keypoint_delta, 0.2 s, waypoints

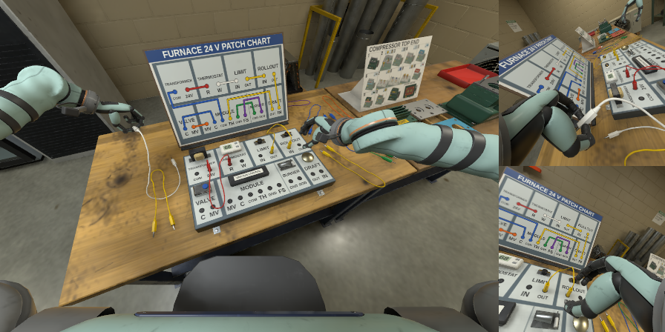R 169 363 363, -35 92 18, 6 -17 98, 37, tips 13 14 104, 20 64 105, 6 64 105. L -374 381 420, 23 95 -20, -68 1 -73, 3, tips 15 -27 90, 16 -47 91, 5 -38 52. Base. Head 0 49. Camera 570, 0 81 58, 100 0 0

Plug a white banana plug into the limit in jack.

R500500500500501496501499505t500500500i500500500m500500500 L488465499528493498518493494t501492496i501506497m500500501 B500500500 E500499
